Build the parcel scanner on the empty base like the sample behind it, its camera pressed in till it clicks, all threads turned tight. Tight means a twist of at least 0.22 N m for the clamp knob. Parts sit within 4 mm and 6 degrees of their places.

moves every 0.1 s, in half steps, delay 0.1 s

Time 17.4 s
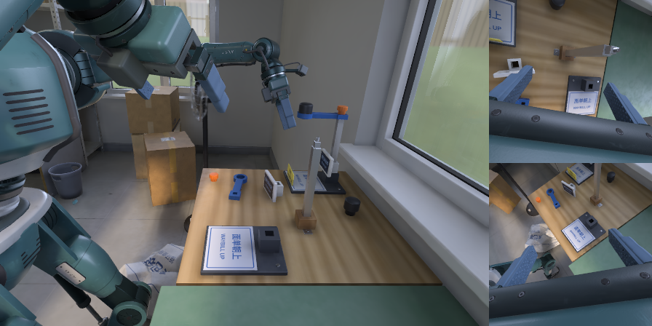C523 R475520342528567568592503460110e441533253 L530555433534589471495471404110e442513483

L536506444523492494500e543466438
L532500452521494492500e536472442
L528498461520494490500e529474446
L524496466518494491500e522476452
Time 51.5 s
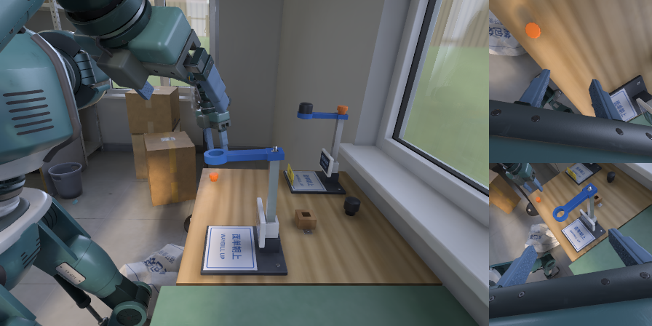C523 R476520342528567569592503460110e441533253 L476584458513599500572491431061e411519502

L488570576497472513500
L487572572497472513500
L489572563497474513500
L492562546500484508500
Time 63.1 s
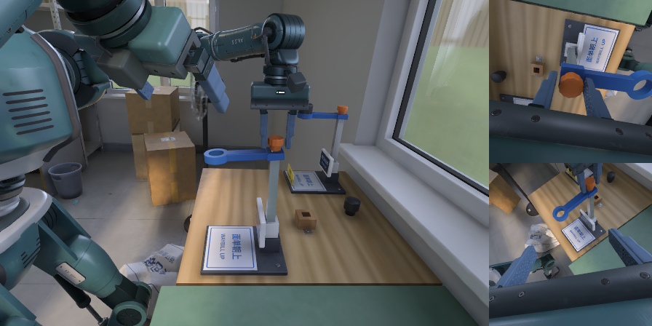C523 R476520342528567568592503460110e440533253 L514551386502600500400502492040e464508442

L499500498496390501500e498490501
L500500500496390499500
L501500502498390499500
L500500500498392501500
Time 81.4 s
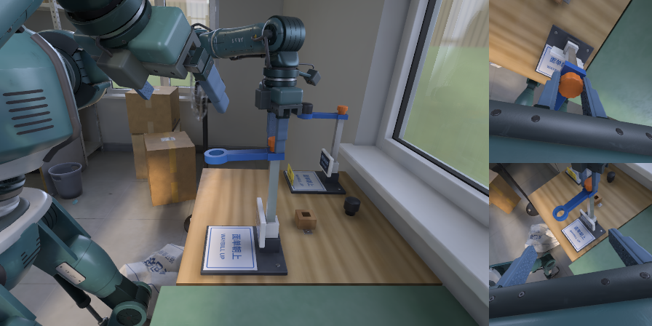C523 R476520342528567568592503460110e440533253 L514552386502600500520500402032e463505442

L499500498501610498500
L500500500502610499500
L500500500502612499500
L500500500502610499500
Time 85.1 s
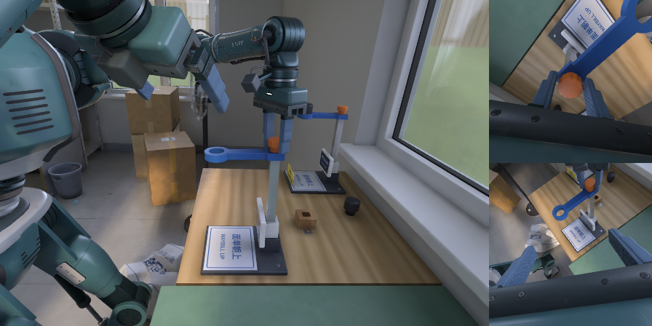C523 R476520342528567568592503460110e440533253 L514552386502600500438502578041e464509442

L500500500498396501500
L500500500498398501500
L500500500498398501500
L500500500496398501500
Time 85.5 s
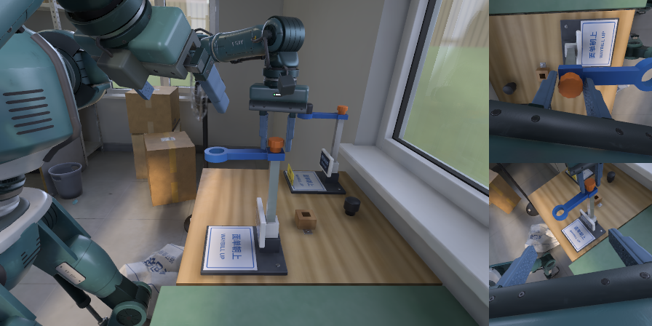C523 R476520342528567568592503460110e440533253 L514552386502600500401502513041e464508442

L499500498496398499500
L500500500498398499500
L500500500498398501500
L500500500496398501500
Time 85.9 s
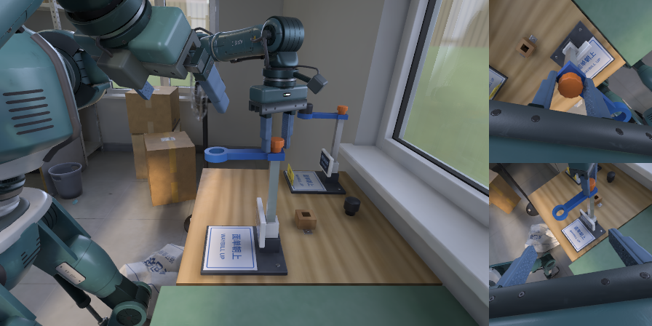C523 R476520342528567568592503460110e440533253 L514552386503600500420502440041e464508443

L500500500496398501500
L500500500498398501500e498488499
L500500500498398501500
L500500500498398501500
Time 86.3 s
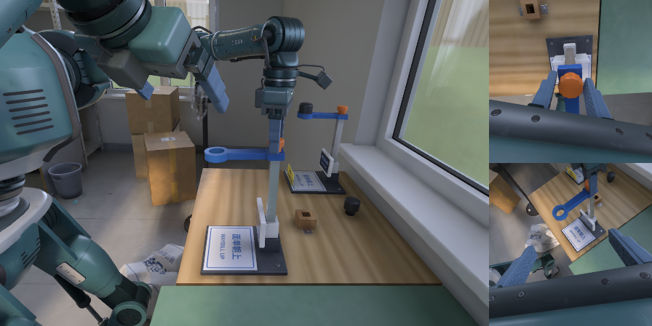C523 R476520342528567568592503460110e440533253 L514552386503600500484500401041e463506442

L500500500496398501500
L500500500496398501500
L500500500498398501500
L500500500498400501500
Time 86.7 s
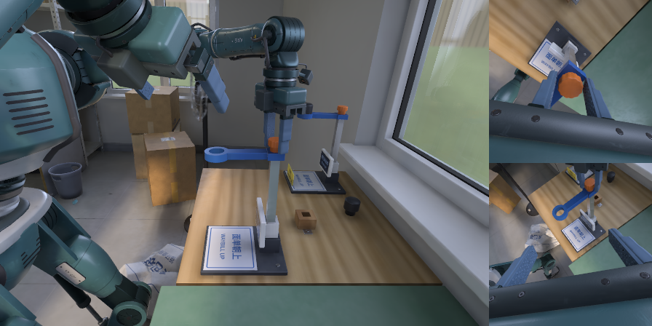C523 R476520342528567568592503460110e440533253 L514552386502600499558498419041e463505443

L500500500498422501500
L500500500498460501500
hold
hold
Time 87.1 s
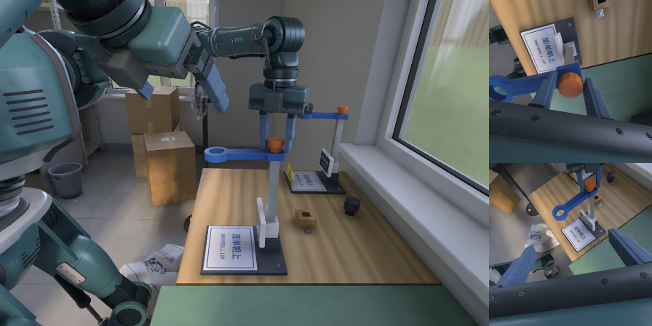C523 R476520342528567568592503460110e440533253 L514552386503600500592498461041e463504442

L498500501500502500460
hold
hold
hold
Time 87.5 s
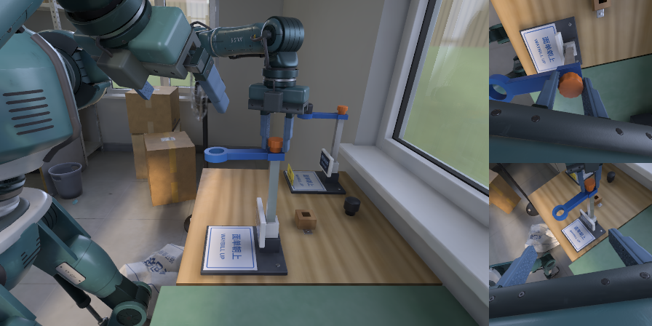C523 R476520342528567568592503460110e440533253 L514552386503600499592497461033e463504443

hold
hold
L500500500502524499500
L500500500502568499500
L500500500504598499500
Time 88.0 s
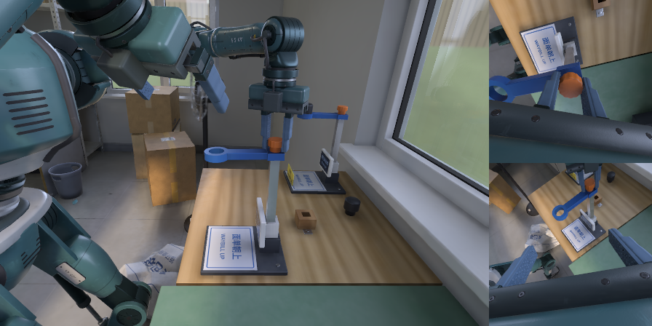C523 R476520342528567568592503460110e440533253 L514552386502600499589498454032e463504443

L500500500504606499500
L502500499504610499500
L502500501504608499500
L500500500504610499500
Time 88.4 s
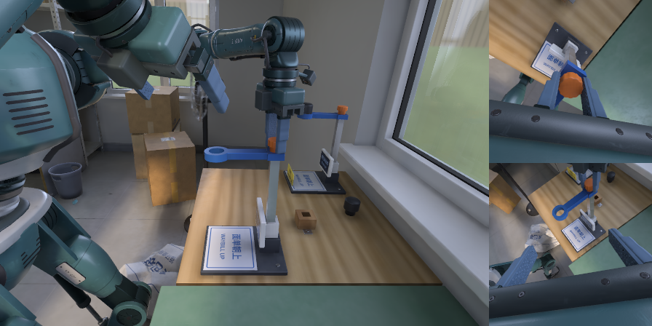C523 R476520342528567568592503460110e440533253 L514552386502600500532499405032e463506442

L501500502501610498500
L501500502501610498500
L500500500504608499500
L499500498504608499500
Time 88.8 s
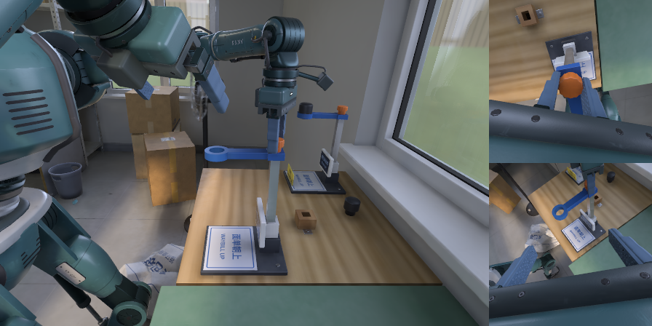C523 R476520342528567568592503460110e440533253 L514552386502600499452500412032e463507443

L500500500503608497500
L500500500503586497500
L500500500501544498500
hold
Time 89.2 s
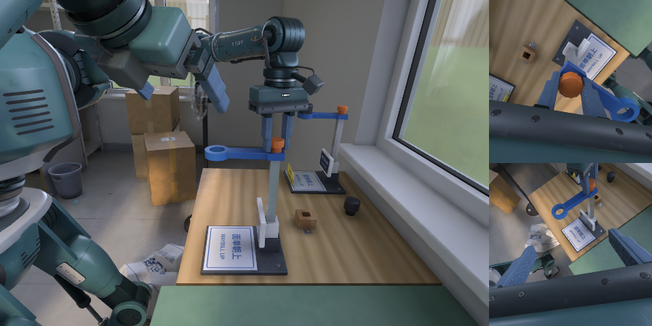C523 R476520342528567568592503460110e440533253 L514553386503600499406502467032e464508443

L498500501
hold
L498500499502504499514
hold
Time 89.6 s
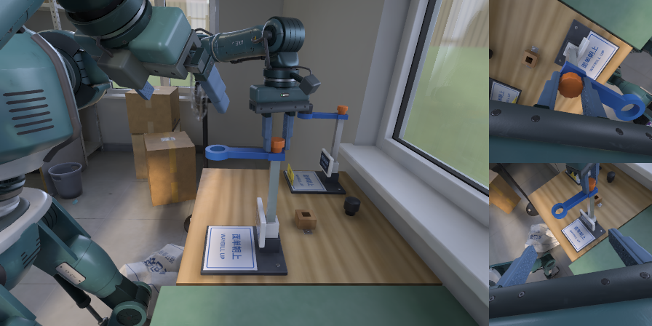C523 R476520342528567568592503460110e440533253 L514553386503600499404502471032e464508443

hold
hold
hold
hold
L500476500
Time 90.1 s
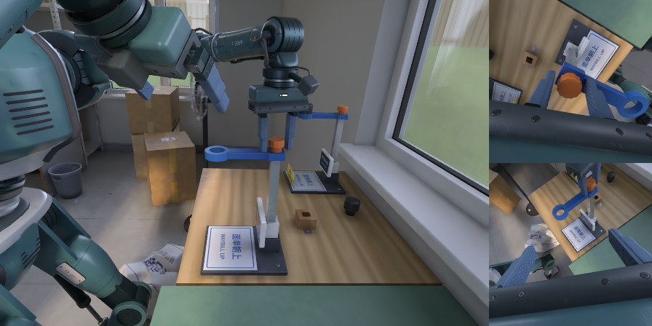C523 R476520342528567568592503460110e440533253 L514553386503600500404503473046e464508442

L501450502
L498430501
L500424500
L500434500
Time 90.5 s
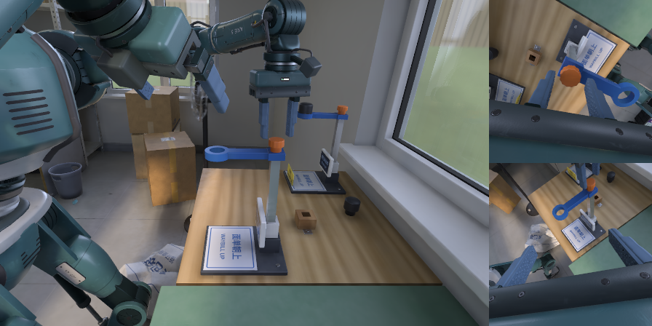C523 R476520342528567568592503460110e440533253 L514543386503600500404503473046e463503441

L500450500
L500474500
L500492500
hold
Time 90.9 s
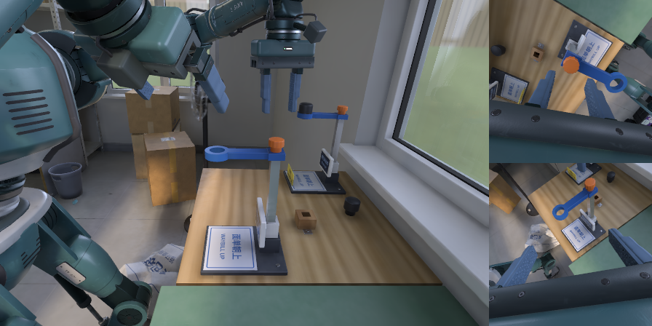C523 R476520342528567568592503460110e440533253 L514532386503600500404503473046e462498438

hold
B500500496
B500500485
B500500469
B501499454
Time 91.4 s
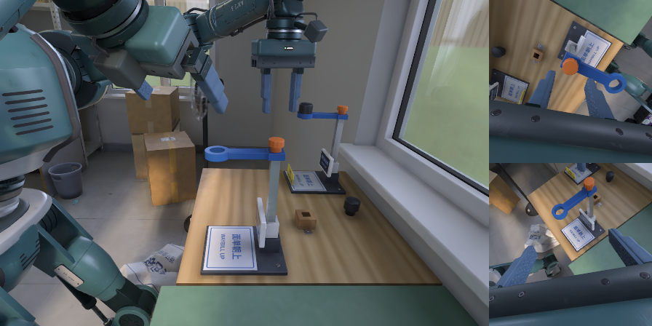C523 R475520341529567568591503458110e438533252 L514532384503600500403503475046e463498437

B501499442
B502500435
B502500431
B502500433
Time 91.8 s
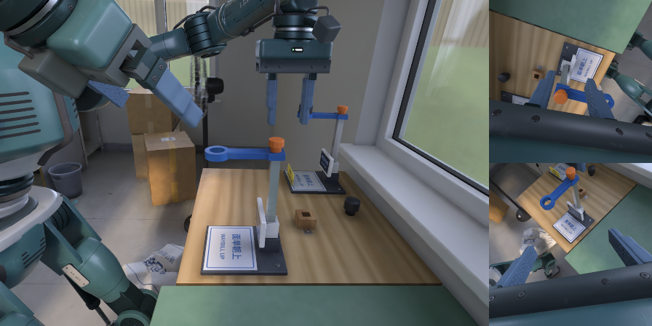C523 R469520325540567562583503444110e418533243 L515532361503600499400503491046e474498421

B501499437
B501499446
B501500458
B500500473
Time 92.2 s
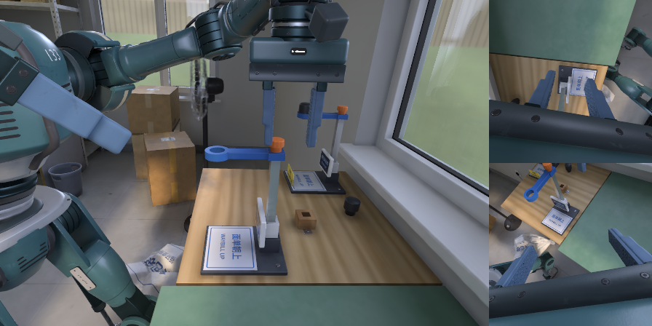C523 R460520308551567553570503429110e394533238 L511532335503600499401503510046e482498402

hold
hold
hold
hold
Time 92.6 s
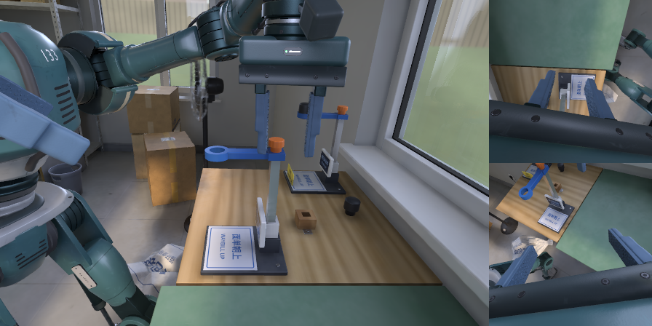C523 R456520304554567551567503426110e387533237 L509532328503600499401503515046e484498397

hold
hold
L507488510500500500527
L517478524500498500500
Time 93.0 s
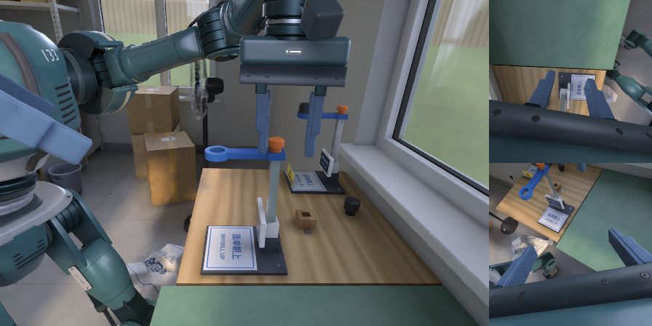C523 R457520304554567551567503426110e388533237 L510532329503600499401503515048e484498397

L529480544499486496500
L540490560498474494500
L546502568498468494500
L551508571498466492500
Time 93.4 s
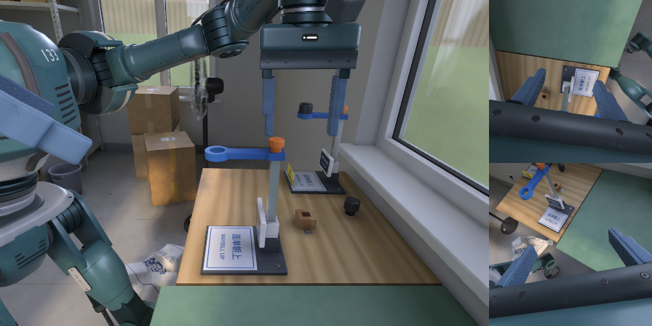C523 R457520304554567551567503426110e388533237 L517528339506600498400506502073e485497404

L551512571498464492500
L550514573498464492500
L549518571498464492500
L549518571496464493500
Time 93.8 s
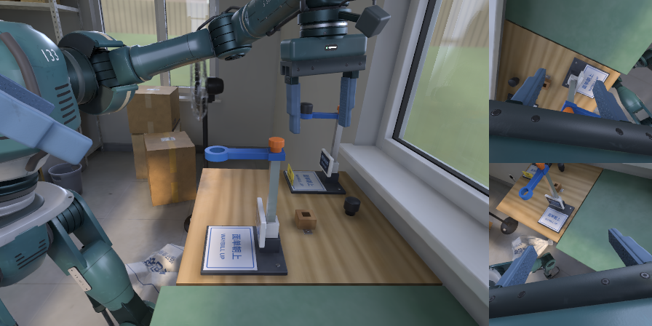C523 R457520304554567551567503426110e388533237 L528531355512599499404511475073e487498417

L549520569496466493500
L549520569495466491500
L549522569495464491500
L549522571493464491500
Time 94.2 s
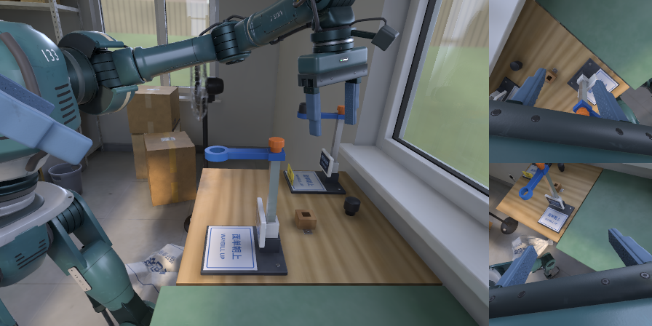C523 R457520304554567551567503426110e388533237 L538536371518598500415516450073e487501429

L549524571493466491500
L548524568492466492500
L548526568492464492500
L549528569492466492500
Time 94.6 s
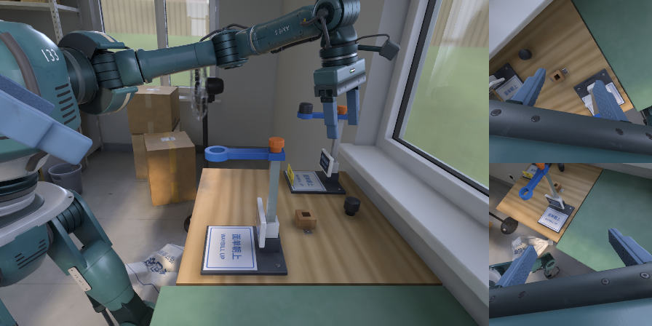C523 R457520304554567551567503426110e388533237 L549541386524597500433516428073e486505438

L548528568492466492500
L550528567491466490500
L550528567489466491500
L547530566489466491500
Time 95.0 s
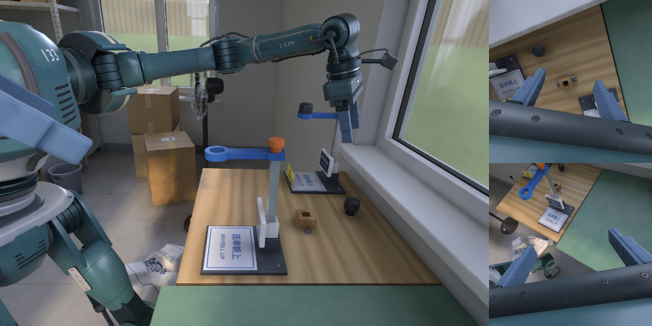C523 R457520304554567551567503426110e388533237 L560547402530595500455515412073e484509445

L547532566489466491500
L547532566489468491500
L547534564487468491500
L548538561487466491500
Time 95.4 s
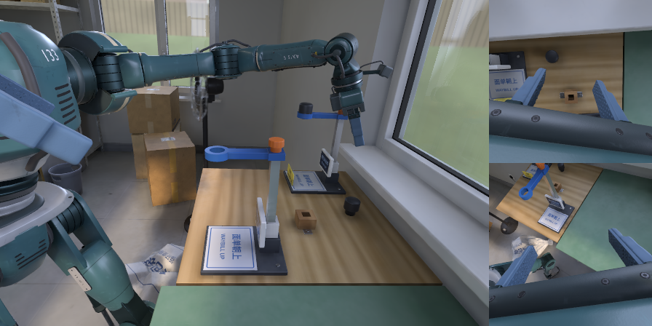C523 R457520304554567551567503426110e388533237 L570555416536593501480509402073e483514449

L548542559487468491500
L542544553488472493500
L534542538493482496500
L524538525
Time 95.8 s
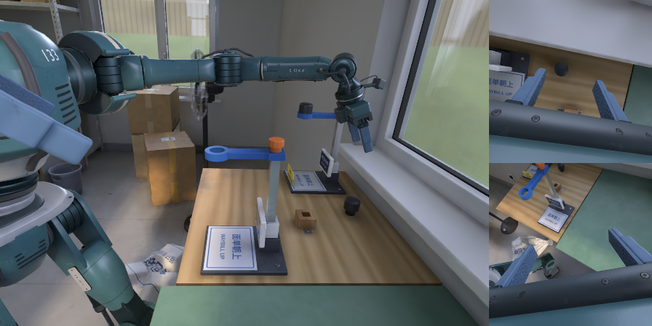C523 R457520304554567551567503426110e388533237 L579564429541591501503500400073e484518448

L511522511499498498500
hold
L500500500
hold
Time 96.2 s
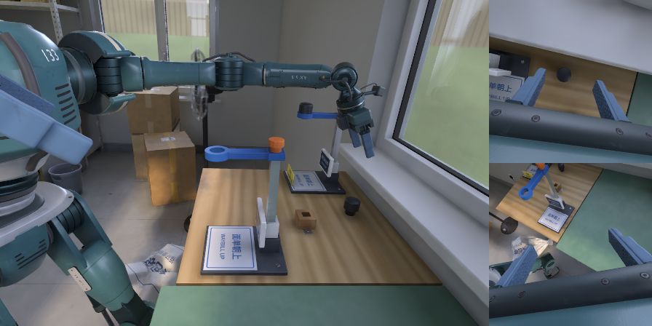C523 R457520304554567551567503426110e388533237 L582568431542591501505499400073e485521446

hold
R500508500e500508500 L500506500e500500500
R500520500e500520500 L500520500e500514500
R500534500e500534500 L500534500e500532500
R500546500e498542501 L500546500e500542500
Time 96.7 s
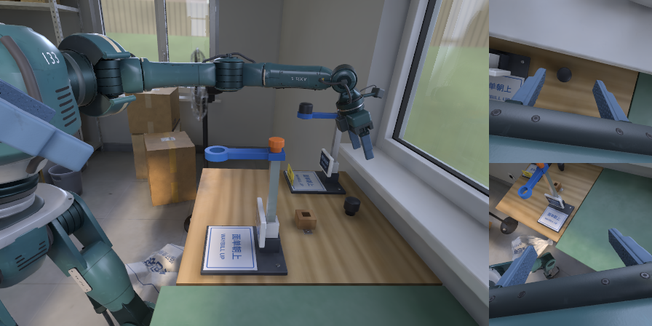C523 R457522304554567551567503426110e388535237 L582570431542591501505499400073e485522445

R500554500e494548500 L500554500e500548500
R500548500e496544499 L500546500e500544500
R500544500e500542500 L500542500e500542500
R500544500e500544500 L500544500e500544500
